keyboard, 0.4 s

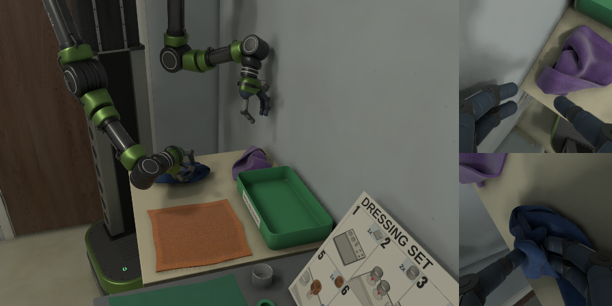R -119 709 1106, 38 67 64, -34 74 -57, 21, tips 0 -20 145, 12 18 146, -12 18 146. L 116 574 1253, 31 95 1, -71 23 -67, 40, tips 0 29 145, 12 -28 146, -12 -28 146. Base. Camera 1564, 1 50 86, 100 -2 0

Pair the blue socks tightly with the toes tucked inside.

R> a15 r15 s25 k4 j2 z2 index 0 -2 0 middle 0 -2 0
